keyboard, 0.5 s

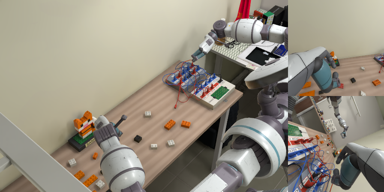R 281 1398 1816, -64 77 -7, -35 -37 -86, 9, tips 24 37 134, 26 79 136, 9 54 93. L -149 1282 1154, 39 82 43, 74 0 -67, 6, tips 24 -40 133, 26 -77 135, 9 -55 93. Camera 1560, -1 68 73, 100 1 0

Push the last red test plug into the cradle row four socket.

R> a26 r1 s59 k11 e11 l12
